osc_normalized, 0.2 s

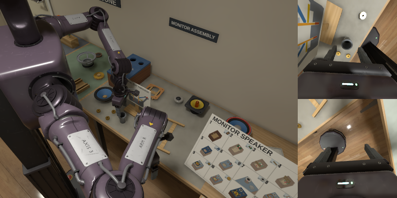R 301 -312 193, 0 0 -100, 0 -100 0, 110. L 344 74 110, 0 0 -100, -71 -70 0, 68. Base. Camera 111 -673 979, 33 62 -71, 89 -45 2

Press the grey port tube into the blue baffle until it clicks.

[0.000, -0.002, -0.001, 0.000, 0.000, 0.000, -1.00, 0.001, -0.001, -0.004, 0.000, 0.000, 0.000, -0.23, 0.000, 0.000, 0.000]
